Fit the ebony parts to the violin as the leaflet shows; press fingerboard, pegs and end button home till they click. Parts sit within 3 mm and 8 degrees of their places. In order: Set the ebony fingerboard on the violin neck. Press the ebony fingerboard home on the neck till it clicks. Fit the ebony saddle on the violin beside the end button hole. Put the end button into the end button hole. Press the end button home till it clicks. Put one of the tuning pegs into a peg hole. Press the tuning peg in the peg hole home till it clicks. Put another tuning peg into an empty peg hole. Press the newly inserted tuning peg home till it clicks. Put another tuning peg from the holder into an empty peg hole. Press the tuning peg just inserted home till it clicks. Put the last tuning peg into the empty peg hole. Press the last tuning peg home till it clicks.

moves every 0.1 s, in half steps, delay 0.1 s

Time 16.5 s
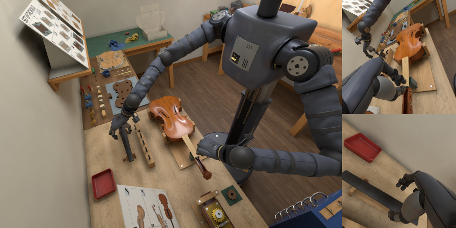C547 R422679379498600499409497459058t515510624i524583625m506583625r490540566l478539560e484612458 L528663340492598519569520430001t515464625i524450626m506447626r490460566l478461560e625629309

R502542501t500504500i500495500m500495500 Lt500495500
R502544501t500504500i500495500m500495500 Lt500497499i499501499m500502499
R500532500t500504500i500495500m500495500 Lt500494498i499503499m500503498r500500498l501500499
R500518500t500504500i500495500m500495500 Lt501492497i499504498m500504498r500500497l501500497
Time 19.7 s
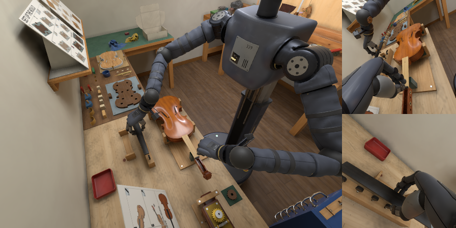C547 R448670378495600503409497459029t515523624i524567625m506568625r490543556l478542551e483612466 L528663340492598519569520430000t515459624i524450625m507450625r490459561l479460555e625629309

R625486487506500500500e510514472
R622488488506500500500e515518463
R618490487506500502500e517518457
R607494490506500502500e519518456
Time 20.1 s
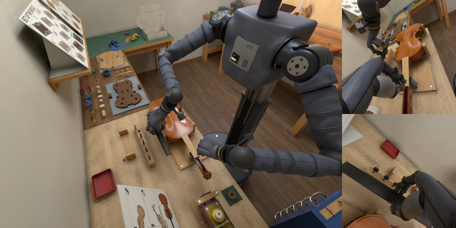C547 R474666375494600507409497459029t515523624i524567625m506568625r490543556l478542551e485615461 L528663340492598519569519430000t515459624i524450625m507450625r490459561l479460555e625629309

R589500495e519518464
R572508502e518518474
R555512506
R542512506
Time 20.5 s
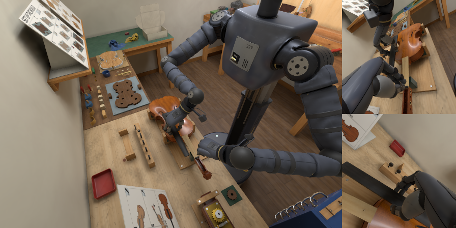C547 R495666373493599509409497459029t515523624i524567625m506568625r490543556l478542551e489619454 L528663340492598519569520430000t515459624i524450625m507450625r490459561l479460555e625629309

R530510505
R520506504
R508502502
hold
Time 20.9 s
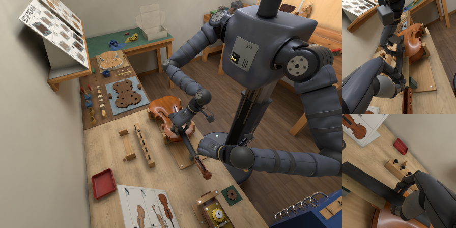C547 R502669374493599509409498459029t515523624i524567625m506568625r490543556l478542551e491622452 L528663340492598519569520430000t515459624i524450625m507450625r490459561l479460555e625629309

hold
hold
R501502502 L494504505
R503506503 L486508511
R505510504 L477514516
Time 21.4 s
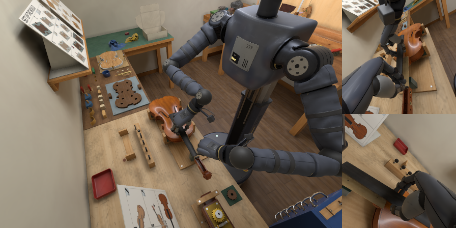C547 R502669374493599510409498459029t515523624i524567625m506568625r490543556l478542551e491622452 L528663340492598519569519430000t515459624i524450625m507450625r490459561l479460555e624629309

R507512506499498502500 L472520519
R508514507 L469520520
R507514506 L471520521
R505510504 L477516516
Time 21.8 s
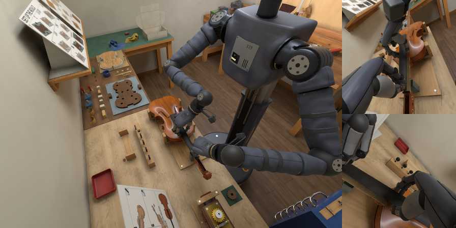C547 R504672375492599509409497458029t515523624i524567625m506568625r490543556l478542551e492624453 L522667345492598519569519430000t515459624i524450625m507450625r490459561l479460555e618634312

R503508503 L485512510499500502500
R501508502 L492506506
R499508502
R500506500
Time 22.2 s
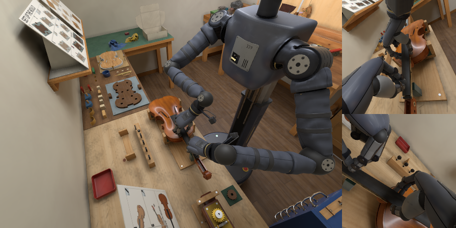C547 R504674376492599509409497458029t515523624i524567625m506568625r490543556l478542551e493625454 L518670347491598519569520430000t515459624i524450625m507450625r490459561l479460555e615636314

R500504500
hold
hold
hold
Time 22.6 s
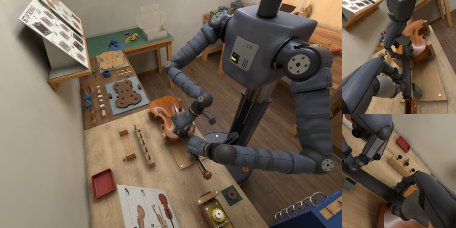C547 R504675376492599509409497458029t515523624i524567625m506568625r490543556l478542551e493625454 L518670347491598519569520430000t515459624i524450625m507450625r490459561l479460555e615636314

L499506502
L499514504
L498522506
L499524504
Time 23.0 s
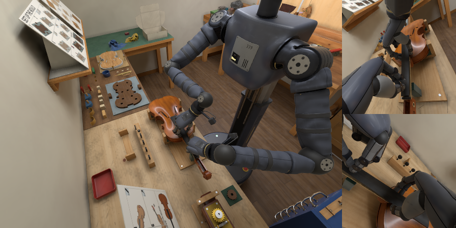C547 R504675376492599509409497458029t515523624i524567625m506568625r490543556l478542551e493625454 L518672348491598519569520430000t515459624i524450625m507450625r490459561l479460555e615637314

L499522504
L499518504
L499516502
L499522504t501493497i499504498m499504498
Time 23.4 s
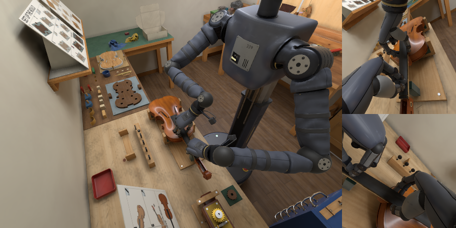C547 R504675376492599509409497459029t515523624i524567625m506568625r490543556l478542551e493625454 L518675348491598519569520430000t515459624i524450625m507450625r490459561l479460555e615638315

L499524504t501489496i498505498m499505497r500499498l500500498
L499528504t501490496r500499497
Ll500499498
Lr500499497l500499498
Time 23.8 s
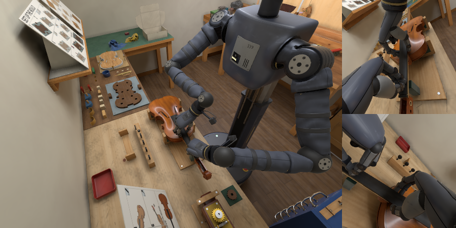C547 R505675376492599509409497459029t515523624i524567626m506568625r490543556l478542551e493625454 L518676348490598519569520430000t515457623i524450625m506450625r490458559l478460553e615638316

hold
Ll500499498
Rt501508499i500495499m500496499
Rt500503500i500498500m500499500 L496518505
Rt500499500i500501500m500501500 L496512505
R496498499t500498500i500502500m500502500 L496500505
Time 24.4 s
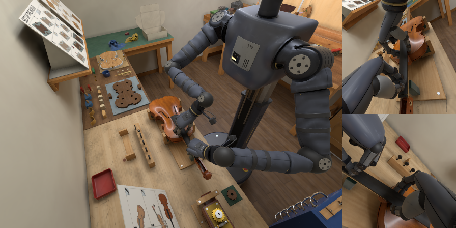C547 R505675376492599509409497458030t515523624i524568626m506568626r490543556l478542551e493625454 L518676348491598518569520430000t515457623i523450625m506451624r490457556l478458551e615638315

R496494499t500497500i500503500m500503500 L496488505i499505498
R498484501t500496500i500505500m500504500 L495480511
R498470501t500496500i500507500m500506500r500498504l500499504e491484495 L493478517
R491456504i500505500r500499503l500499503e484476499 L490484526
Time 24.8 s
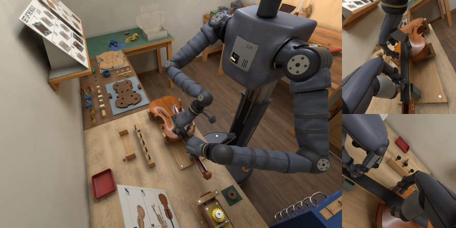C547 R504672376492599509409497459038t515519624i524572626m506572626r490543556l478542551e492625454 L517673350491598519569520430000t515457623i524450625m506451624r490457556l478458551e614638315

R475450507t500499500r500498507l501498506e481474509 L484488533
R446464515499502498500t500501500r500499504l500500503e475474534 L479492542
R417484526497502497500r500500504l500500503e472474561 L478496548t501494498i499503499m500503499r499499499l500500499
R396502536495502496500r500500502l500500502e474476576 L479502544t500498500i499501500m500501500r499500500l501501501
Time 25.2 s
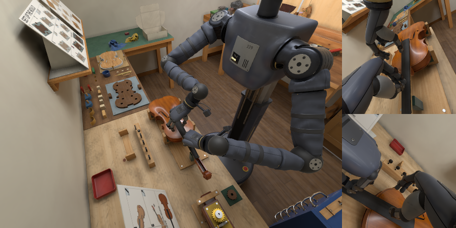C547 R496664379493599508409497459044t515517624i524576626m506576626r490541562l478540556e488619457 L513671358491598519569520430000t515457623i524450625m506451624r490457556l478458551e610640317

R388516542495502496500r500500502e480480582 L484510535r500501502l501501502
R388522542495502496500r500500502e486482577 L492516521i499502499r500501503l501501503
R388522542495502496500r500500502l501500501e490480568 L498518508r500501503l501501503
R386520542494502498500r500499501 L499518502
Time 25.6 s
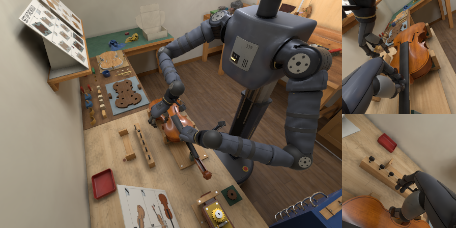C547 R471667388496600505408499461043t515518625i524576626m506576626r490541565l478540558e484614474 L511673364491598519569520430000t515459624i523450625m506450625r490458558l478459553e606643320

R386520540494502498500r500499501 L499520502t500495498i499503499m500503499r500501502
R393528537497502497500l500499501 L499524504t501491497i499505498m499505498r501500500
R399532533497502497500 L497526503t501490496i499506498m499505497r500499498l500499499
R414536525496502499500 L497524503l500499498
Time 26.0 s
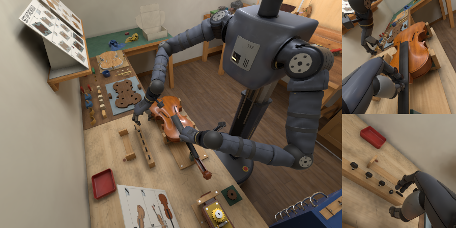C547 R448672397499600502408499462043t515518625i524576626m506576626r490540566l479539559e483611484 L511674364490598519569520430000t515458624i524450625m506451625r490459560l479460554e606643321

R430540517 L498516501r499499497
R449534510498502499500 L500498500l500499498
R467524505e498500491 L502476492r500499498
R485512502 L509448476t501491497i498505498
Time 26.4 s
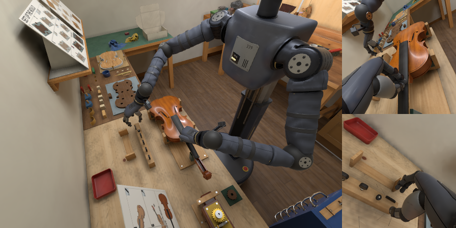C547 R434680401500600500407500463043t515518625i524576626m506576626r490540566l478539560e484612485 L511673364491598519569519430000t515457623i524450625m506451624r490457557l478458552e606643320

L519436464m500504498
L520446466
L514462473
L506480485
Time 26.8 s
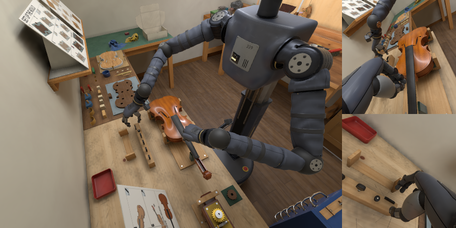C547 R433680401499600500407499463043t515518625i524576626m506576626r490540566l478539560e484612484 L514661357491598519569520430000t515457623i524450625m506451624r490457556l478458551e607638315

hold
L500500500t500498500i499502500m500501500r500500499l500500499
L500500500r500501501l501501501
R502500499t500505500i500494500m500495500 Lr500501503l501501502
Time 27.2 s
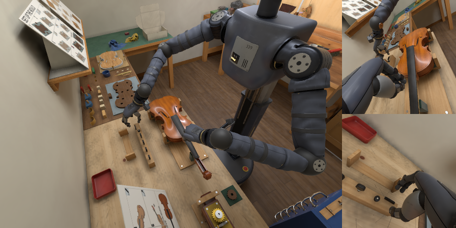C547 R433680401499600500407499463043t515518625i524576626m506576626r490540566l478539560e484612484 L514659356491598519569520430000t515458624i524450626m506450625r490457556l478458551e608637313

R502508499 Lt500498499m500501499l501501503
R501518498t500505500i500493500m500495500 Li500502499r500501503l500501503
R500528500t500505500i500493500m500494500 Lr500501503l500501503
R502532501501500498500i500493500m500494500 Lt500497499
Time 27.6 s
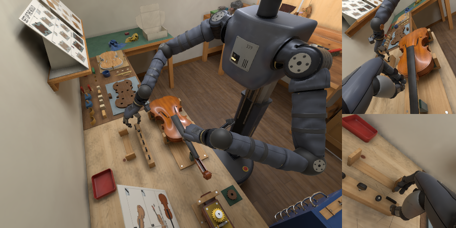C547 R433683401499600500407499463032t516523625i524569626m506571626r490540566l478539560e484613483 L514659356491598519569520430000t515459624i524450625m506450625r490458560l478460554e608637313

R502526501t499504500i500493500m500494500 Li499502499r500500501l501500501
R501518498t499505500i500493500m500494500
R500510500t500505500i500493500m500494500
Rt500505500i500493500m500494500 Ll500500499
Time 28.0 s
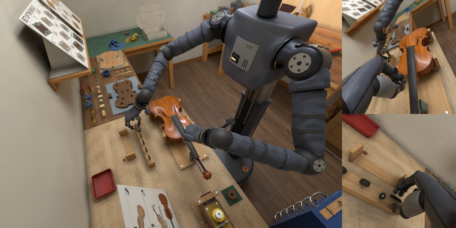C547 R433688401500600500407500463019t515528625i524560626m506563626r490540566l478539560e485616482 L514659356491598519569520430000t515458624i524450625m506450625r490459561l479460556e608637313

Rt500505500i500493500m500494500 Lr500500499
Rt500505500i500493500m500494500
Rt500506500m500494500
Rt500506500m500494500
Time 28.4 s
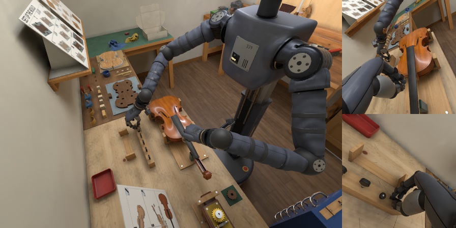C547 R433688401500600500407500463005t515533625i524552626m506556626r490540566l478539560e485616482 L514659356491598519569520430000t515458624i524450625m506450625r490459560l478460555e608637313

Rt500502499i499498499m500498499
Rt500505498i499495498m500497498r500500499l500500499
Rt501508497i498494498m500496497r500500497l501500497
Ri499496498m500497498
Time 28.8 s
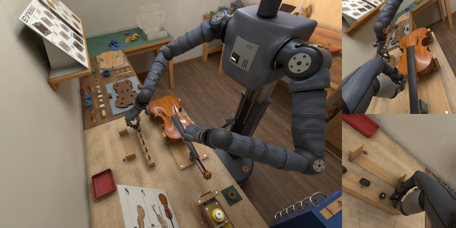C547 R433688401500600500407500463002t515535625i524550625m506553625r490540566l478539559e485616482 L514659356491598519569520430000t515458624i524450625m506450625r490459560l478460555e608637313

Rt501509498i499496499r500500497l501501497
Rr500500497l501501497
hold
Ri498495498r500500497l500500498
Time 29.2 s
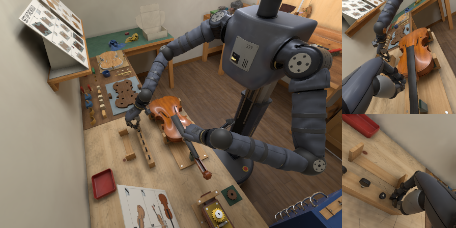C547 R433688401500600500407500463001t515536625i524550626m507553625r490540562l479540555e485616482 L514659356491598519569520430000t515458624i524450625m506450625r490459560l478460555e608637313

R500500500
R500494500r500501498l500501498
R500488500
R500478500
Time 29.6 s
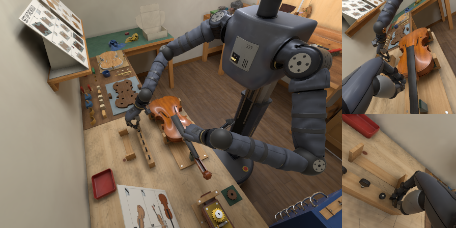C547 R433687401500600500407500463001t515535625i524550626m507553625r490540559l479540553e485616482 L514659356491598519569520430000t515458624i524450625m506450625r490459560l478460555e608637313

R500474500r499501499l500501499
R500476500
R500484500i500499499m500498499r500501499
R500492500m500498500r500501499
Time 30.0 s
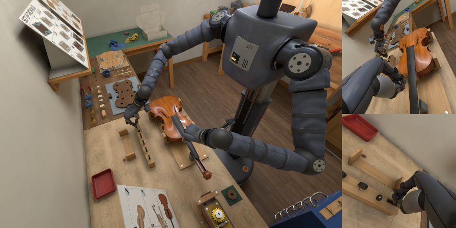C547 R433682401500600500407500463000t515540624i523548625m506551624r490542558l479541552e484614483 L514659356491598519569520430000t515458624i524450625m506450625r490459560l478460555e608637313

hold
hold
hold
R503502503498498499500t500500499i500502500m500503500r500500502l500500501
R505506506498496499500t500493500i501509501m500510501r500497503l501498503
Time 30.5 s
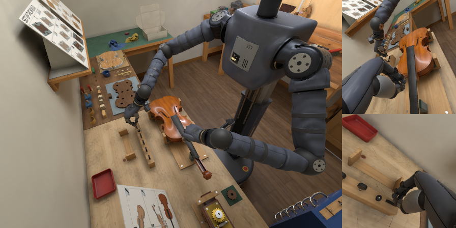C547 R433682401500600500407500463000t515540624i524549625m506550624r490542557l478541552e484613483 L514659356491598519569520430000t515458624i524450625m506450625r490459560l478460555e608637313

R504508507500494500500t500489501i500514501m500514501r500498506l500499504
R505510506500494500500t500489501i500514501m500512501r500499504l501498506
R505512504500496500500r500500503l500499505
R503516503500498500500r500500502
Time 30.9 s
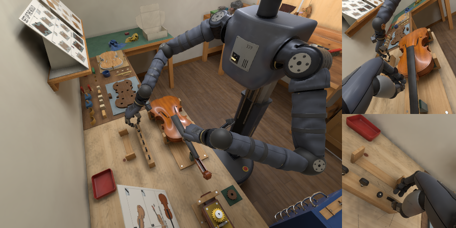C547 R434684402500600499409500459018t515530624i524563626m506564625r490540563l479539557e485614485 L514659356491598519569520430000t515458624i524450625m506450625r490459560l478460555e608637313

R501518502r500500502e501500498
R500516500r500500502
R498510499
Rr500500501
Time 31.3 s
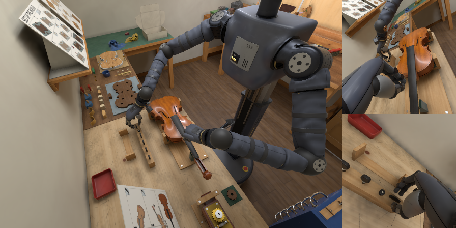C547 R434687402500600499409500459022t515528624i524565626m507565625r490540565l479539559e485614485 L514659356491598519569520430000t515458624i524450625m506450625r490459560l478460555e608636313

R502502501
hold
R500500500
Rt500503501i500494500m500496500
Rt500504501i500493500m500495500
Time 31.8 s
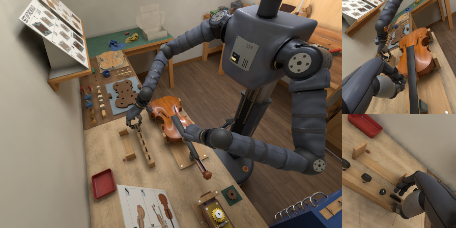C547 R435688402500600500409500459022t515528624i524565626m507565625r490540566l479539559e485615485 L514659356491598519569520430000t515458624i524450625m506450625r490459560l478460555e608636313

Rt500505500i500493500m500495500
Rt500506500i500493500m500495500
Rt500506500i500493500m500495500
Rt500505500i500493500m500495500
